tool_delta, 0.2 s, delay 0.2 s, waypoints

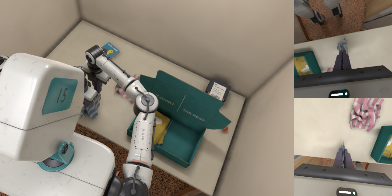R -138 1017 580, -3 100 -5, 87 0 -49, 9. L -183 1017 499, 2 100 5, -87 -1 49, 3. Base. Camera 1179, 9 88 47, 99 -11 0

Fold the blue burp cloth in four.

R500539533507500499495 L503466532493500499498 B500500500
